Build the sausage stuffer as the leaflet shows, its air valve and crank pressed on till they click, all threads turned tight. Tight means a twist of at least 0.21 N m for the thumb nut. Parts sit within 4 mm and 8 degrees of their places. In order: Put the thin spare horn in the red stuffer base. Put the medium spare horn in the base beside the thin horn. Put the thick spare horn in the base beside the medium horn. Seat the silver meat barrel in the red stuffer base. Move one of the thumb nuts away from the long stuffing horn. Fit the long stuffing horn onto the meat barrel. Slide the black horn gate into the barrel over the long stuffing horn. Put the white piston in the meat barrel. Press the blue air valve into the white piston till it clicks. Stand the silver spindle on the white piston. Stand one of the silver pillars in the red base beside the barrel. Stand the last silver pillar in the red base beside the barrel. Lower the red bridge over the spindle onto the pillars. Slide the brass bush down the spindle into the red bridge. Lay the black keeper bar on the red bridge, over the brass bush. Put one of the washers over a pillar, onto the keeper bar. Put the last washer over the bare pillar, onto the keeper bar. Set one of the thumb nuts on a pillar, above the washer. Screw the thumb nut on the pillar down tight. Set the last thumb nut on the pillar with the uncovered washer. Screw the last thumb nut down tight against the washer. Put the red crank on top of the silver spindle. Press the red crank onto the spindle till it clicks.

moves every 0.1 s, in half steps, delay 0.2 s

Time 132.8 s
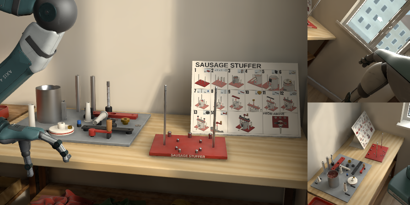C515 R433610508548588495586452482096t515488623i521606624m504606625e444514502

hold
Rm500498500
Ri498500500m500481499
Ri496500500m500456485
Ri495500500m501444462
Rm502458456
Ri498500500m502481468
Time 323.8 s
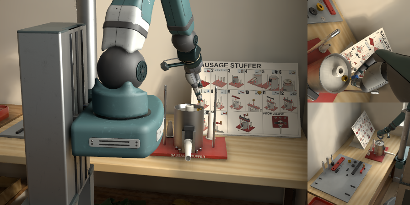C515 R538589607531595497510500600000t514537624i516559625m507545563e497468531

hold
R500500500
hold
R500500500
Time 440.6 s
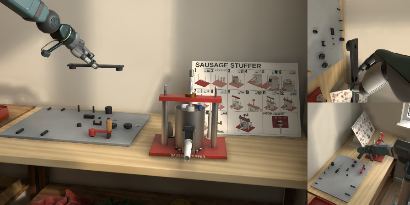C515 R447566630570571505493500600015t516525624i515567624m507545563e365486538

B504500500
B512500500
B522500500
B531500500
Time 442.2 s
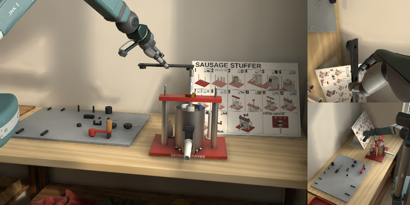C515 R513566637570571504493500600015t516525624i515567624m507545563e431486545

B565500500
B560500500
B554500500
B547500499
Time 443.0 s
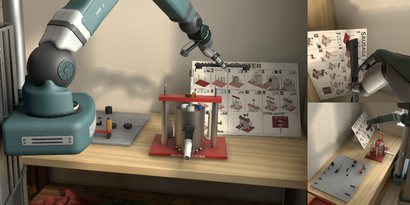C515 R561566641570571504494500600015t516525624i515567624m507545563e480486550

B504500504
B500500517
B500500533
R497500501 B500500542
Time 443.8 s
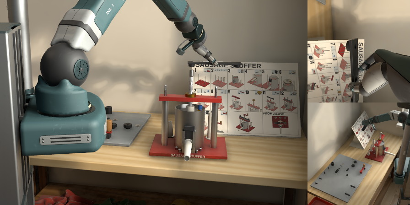C515 R553566655570571511484500599015t516525624i515567624m507545563e481486556

hold
hold
hold
hold
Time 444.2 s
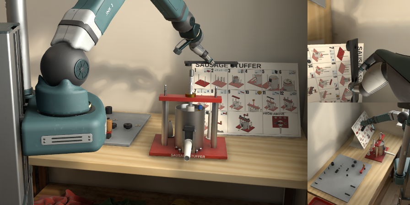C515 R552566656570571512483500598015t516525624i515567624m507545563e480486556

R491492474
R479482447500502500500
R467470418
R461468402500504500500
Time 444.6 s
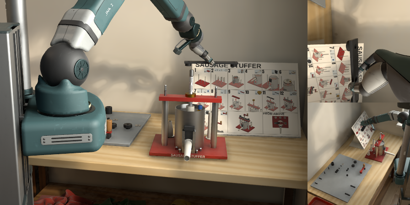C515 R552566655570571512483501599015t516525624i515567624m507545563e480485555

R459468395500504500500
R459468395499506502500t501525492
R455466394
R455468396499504502500
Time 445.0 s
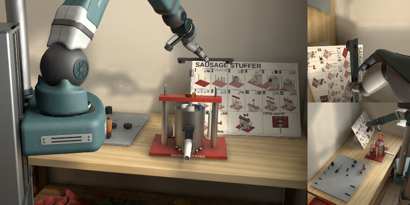C515 R544560637570570511485500599015t516525624i515567624m507545563e472473541

R454482400500504500500
R458500407499504502500
R473526437
R490542472497502501500
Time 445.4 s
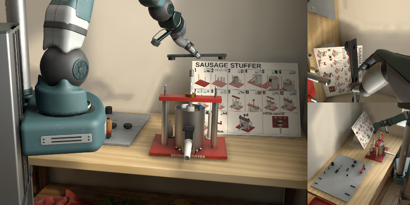C515 R535554619570571509487499599015t515526624i515567624m507545563e461464524

R500536494
R503516499
hold
hold
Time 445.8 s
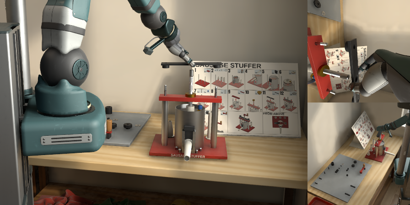C515 R530560608570571508489500599015t514526624i515567624m507545563e459464521

R502502501502502501500
R502504501505504504500
R501504498507506504500
R501504498506504502500
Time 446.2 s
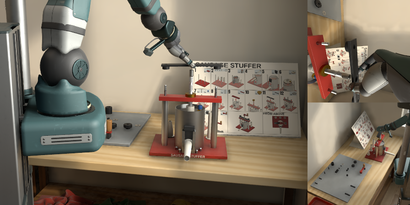C515 R530561608570571508489500599015t514526624i515567624m507545563e459464522

R500502500504502501500
Rt503525492i503477493
hold
hold
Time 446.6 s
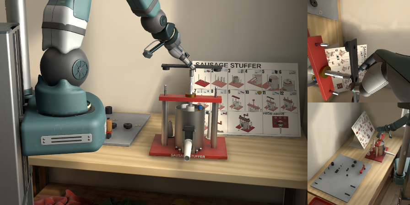C515 R530562608569572508492496600015t514526624i515567624m507545563e459464522

R500500500496498501500
R500502500494498500500
R500502500496498501500
R500502500
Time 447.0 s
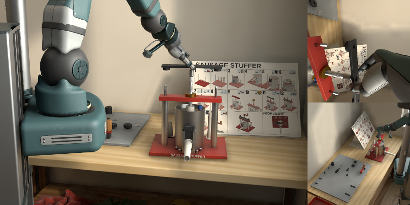C515 R530562608569572508492496600015t515526624i515567625m507545563e459464522

hold
hold
R500506500498500499500
R500512500496498501500
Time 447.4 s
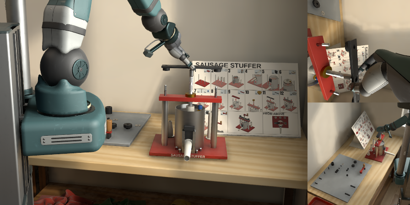C515 R530562608568573507491498600015t515526624i515567625m507545563e460464523

R500514500
R500512500
R500508500
hold
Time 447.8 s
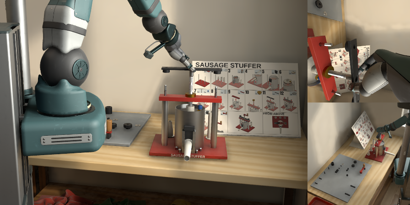C515 R530564608568573506491500600015t515526624i515567625m507545563e461464524

hold
hold
R499514497
R499530497t504525491
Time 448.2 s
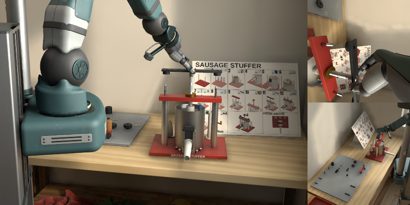C515 R530566608568573506491500600015t515526624i515567625m507545563e461465525

R500540500
R499536502
R497522501
hold
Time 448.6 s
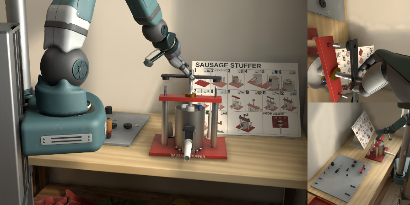C515 R530572608568573506491500600015t516526624i515567625m507545563e463466527

hold
hold
R500500500
hold
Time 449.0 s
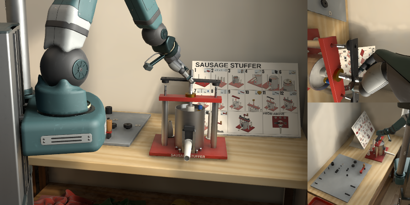C515 R530573608568573506491500600014t516526624i515568625m507545563e465466529

R500498500496498499500t501524492i504476491
R502498501494496498500
R502498501494496498500
R500498500494496498500
hold
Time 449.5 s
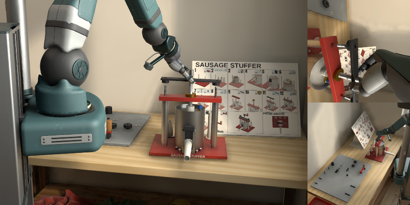C515 R530573608568573506489502599015t516526624i515567625m507545563e465466529

R500498500
hold
hold
R501506498503502499500
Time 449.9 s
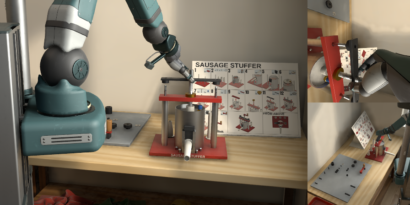C515 R530573608569572505487505599015t516526624i515567625m507545563e465466529

R501512498504502499500
R499518497504502499500
R500516500
R500510500
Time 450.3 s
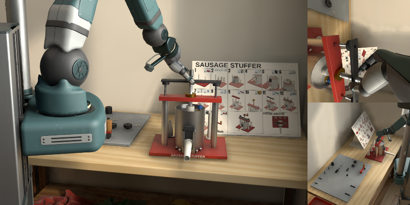C515 R530575608569572506488503599015t516526624i515567625m507545563e465467530

hold
hold
R500520500
R500538500
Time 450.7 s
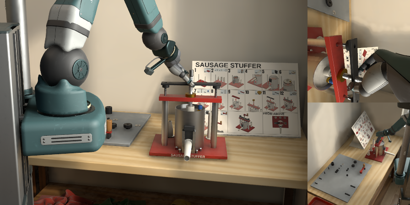C515 R530577608569572506489503599015t516526624i515567625m507545563e466468532

R500532500
R500512500t500524492
hold
hold
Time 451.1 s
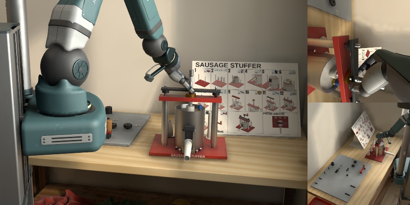C515 R530582608569572506489503599015t516526624i515567625m507545563e469469535

hold
hold
R498504499
R497510501
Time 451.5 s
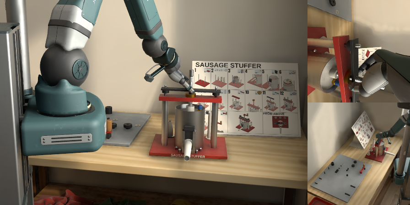C515 R530582608569572506489503599015t516526624i515567625m507545563e469469535

R497514501
R497512501
hold
hold
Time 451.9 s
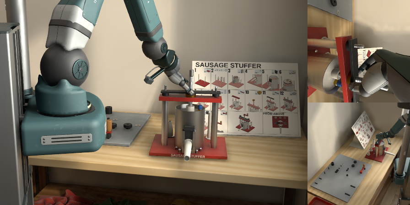C515 R530584608569572506489503599015t515526624i515567625m507545563e470470536

hold
Rt501519495i503482495
Rt500506499i501494499
Rt500499500i500501500
Rt500497500i500503500
Rt500496500i500505500
R498502499t501492500i501509500m500499505
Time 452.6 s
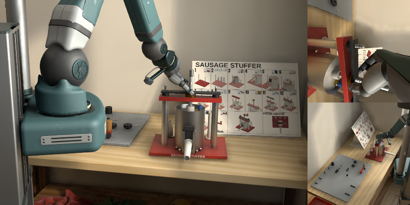C515 R530584608569572506489502599017t514524624i515568625m507545563e470470537

Rt501492500i500507500m500498507
Rt500496500i500504500m500498508
Rt500499500m500500506
Rt500501500m500501505
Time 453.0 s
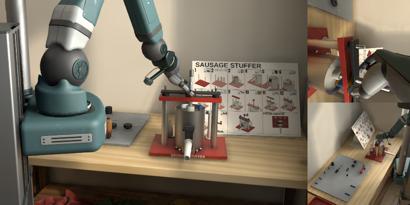C515 R530585608569572506488503599025t515519624i515575625m507544565e470470537

hold
hold
R500484500
R500464500
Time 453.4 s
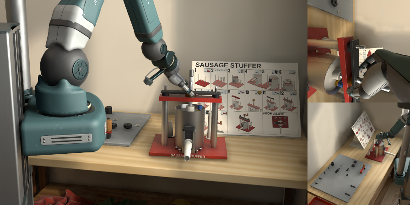C515 R530585608569572506488503599029t515516624i515577625m507543574e470470537

R500444500
R500436500
R500442500
R500456500500500500500
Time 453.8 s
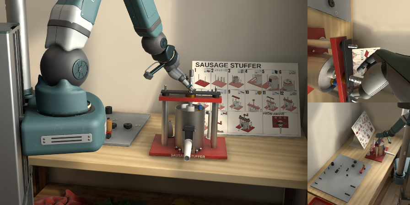C515 R530578608569572506488502599029t515517624i515577625m507544574e467468533

R500476500
hold
hold
hold
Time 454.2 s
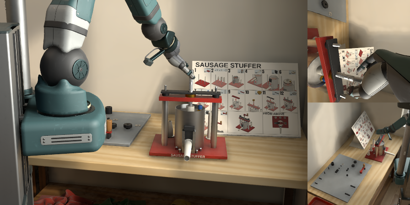C515 R530569608569572506488502599029t515517624i515577625m507544574e463465527

Rt500499501i500501501
Rt500493501i500508501
Rt500483501i500518501
Rt500476499i500524498
Rt501478498i501520497
hold
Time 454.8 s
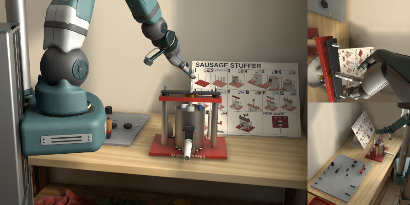C515 R530569608569572506488502599039t515510625i515586627m507544574e463465527

Rt500494499
hold
hold
hold
hold
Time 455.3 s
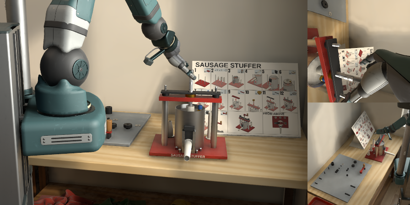C515 R530569608569572506488502599072t515488623i516605624m507544574e463465527

hold
R500496500t500503501i500498501
R499472504501502504500t500513501i500483499
R496448513503506511500t500513501i500482498
R483442543505506516500t500511500i500486495
R469454572506502521500t500508496i501487484
R456476593504498522500t500510490i501489486
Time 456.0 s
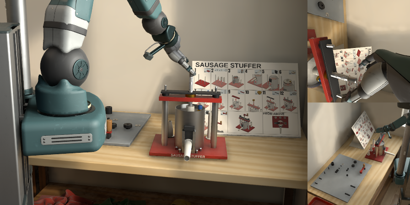C515 R529564609567574506490501599053t515498625i515590624m507544574e461464524

R448490601504496520500t501512483i501490489
R440498601505496518500t500509486i500493497
R434498599503496518500t500510491i500495499
R429500595503496518500t499500499i500498499
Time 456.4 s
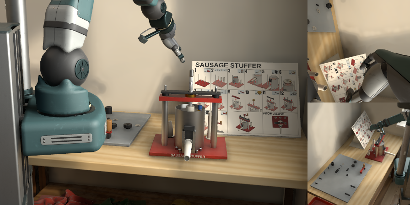C515 R522558626556583508490497599033t516511616i517576608m507544574e461466529

R425500592501496517500t500505499i501494498m500500498
R420502588501496517500t501504499i500499500m499500500
R417506585500498519500t501502499i500500501
R417520579500500519500t500501499i500500501m500500501
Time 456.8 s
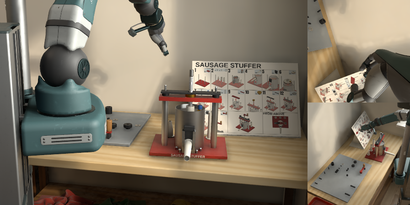C515 R508558645545589510488494599024t516518608i517570607m507544574e462470540

R421538572500504521500t500502499i500501500
R434564559500508521500t500502500i500501500
R448586545498512520500
R467604525498514520500
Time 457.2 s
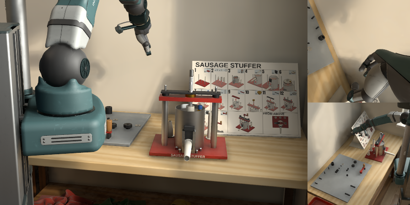C515 R492562662532594510489493599020t516521606i517569608m506544574e460476551

R484612512498516518500
R495614503499518516500
R500616500499518516500
R502616501497518516500
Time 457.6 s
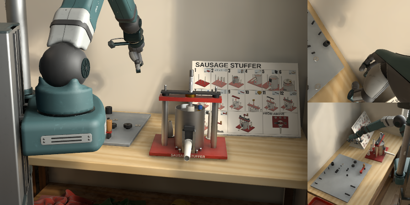C515 R485582668519598505500495600019t517523607i517571608m506544574e461485563

R502614501497518516500
R502614501498518514500
R503610499500518515500
R503592499499514510500
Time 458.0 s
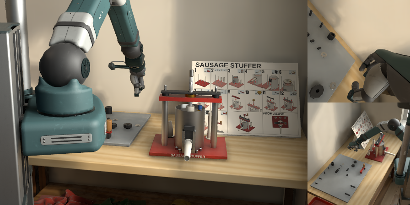C515 R484606668509600501513498599019t517523607i517571608m506544574e464497573

R503568499500510508500
R501536498
hold
R500500500
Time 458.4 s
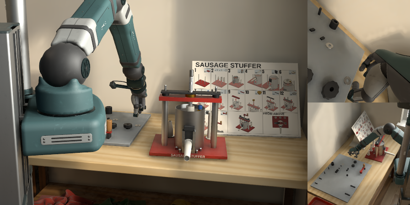C515 R484625668501600500524500597019t517523607i517571608m506544574e466509580

hold
R500504500
R500520500
R500538500
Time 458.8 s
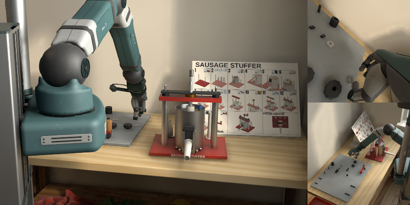C515 R484627668500600500524500597019t517523607i517571608m506544574e466510581

R500544500
R499536502
R500520500
hold
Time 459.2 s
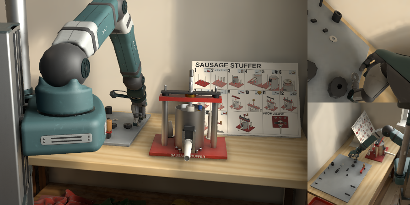C515 R484634668500600500524500597019t517523607i517571608m506544574e467514583

hold
Rt501505500i500496501
hold
Ri501495501
Ri500495500
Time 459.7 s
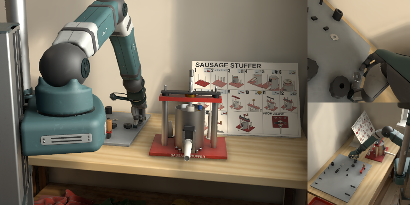C515 R484635668500600500524500597019t517523607i517570607m506544574e467516583

Rt500501500i501495500
Rt500502500i500495500
Rt500502500i501495500
Rt500503500i500495500
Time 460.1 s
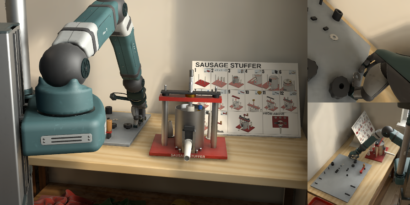C515 R484635669500600500524500597011t518528607i517565608m506544574e467516583

Rt500503500i500495500
Rt500500499i500499499
Rt500503498i500497498m500500498
Rm500500497
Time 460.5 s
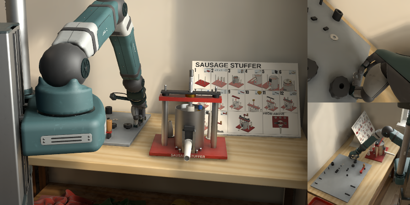C515 R484635669500600500524500597008t517529607i518562608m506544574e467516583

Ri500496499m500500497
Rm500500497
Ri501495499m500500497
Rm500500497
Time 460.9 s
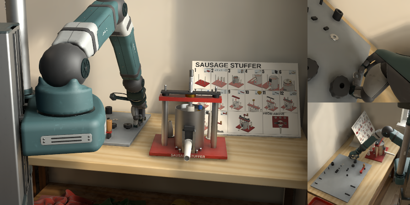C515 R484635668500600500524500597008t517530607i518563608m507544571e467516583

hold
Rm500500497
R501494498
R501486498
R500478500m500501498
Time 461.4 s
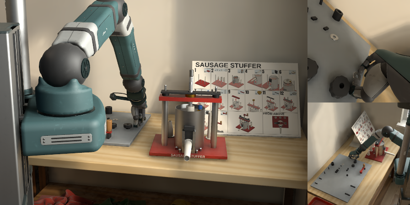C515 R484635668500600500524500597008t518530607i518562608m507544568e467516583

R501474498
R501462496
R507450492500502500500
R518434474500504500500
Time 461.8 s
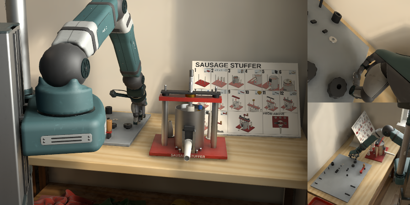C515 R484632668500600500524500597009t518530607i518562608m507545565e467513582

R533424456500508500500
R542420438500510500500
R547424429498512499500
R548426425498512499500
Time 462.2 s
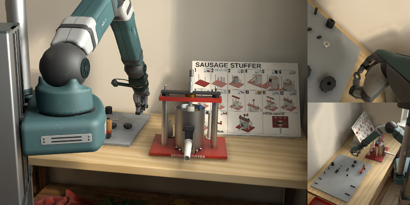C515 R488619663500600501527499596009t518530607i518562608m507545564e467502576

R546426424498512499500
R543426423497512501500
R541426423497512501500
R539426420498512499500
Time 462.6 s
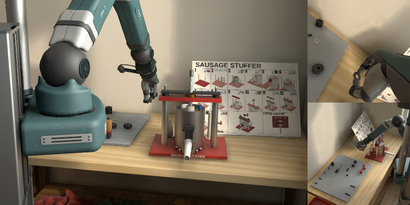C515 R496606651500600501534499594009t518530607i518562608m507545564e469487563

R536426419498512499500
R532424418497514501500
R532422418499514502500
R528424417498514499500
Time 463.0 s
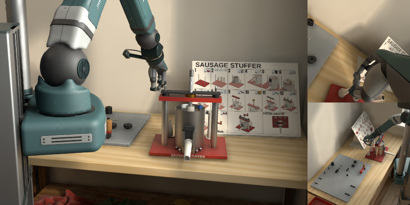C515 R504589633500600500543500590009t518530607i518562608m507545564e467475548

R525432420498512499500
R520468435498510499500
R514508454498508499500
R510530476
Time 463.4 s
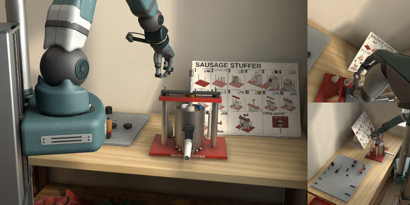C515 R509574617500600500551500586009t518530607i518562608m507545564e462466530

R505528491
R503516497
R501506498
hold
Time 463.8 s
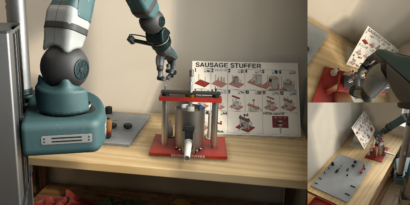C515 R510577611500600500554500584009t518530607i518562608m507545564e462466529

hold
R500504500502504501500
R503508499503506503500
R503512499503508503500
R503512499503506503500
